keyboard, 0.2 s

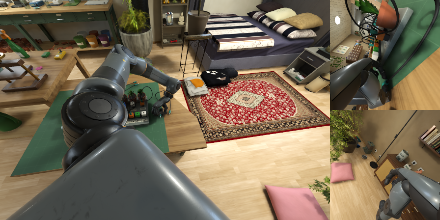R 480 322 -55, -1 100 -1, 58 0 -82, 28, tips 17 16 108, 27 77 109, 6 44 75, -13 40 67. L -32 615 390, 8 83 -55, 92 15 35, 5, tips 17 -30 107, 25 -62 109, 6 -43 70, -13 -40 62. Base. Head 43 54. Camera 620, 0 81 58, 100 0 0

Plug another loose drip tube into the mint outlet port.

L> f1 w1 middle 0 -1 3 ring 0 0 2
